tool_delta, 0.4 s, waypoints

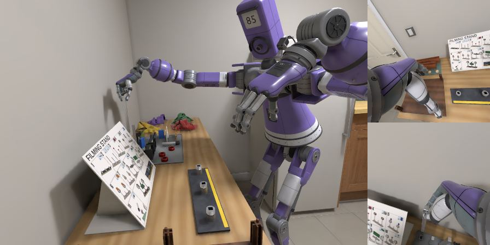R -317 118 1025, 2 90 -43, -100 0 -3, 3, tips 15 33 124, 16 57 126, 6 45 62, -10 42 56. L 161 122 453, -12 97 23, 90 0 44, 96, tips 15 12 123, 21 -106 124, 4 -106 125, -13 -107 122. Base. Camera 1283, -2 25 97, 100 6 0

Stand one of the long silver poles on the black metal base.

R550482450500500500497t501512497i502488496m500499501r500500500 L500500500 B500500500
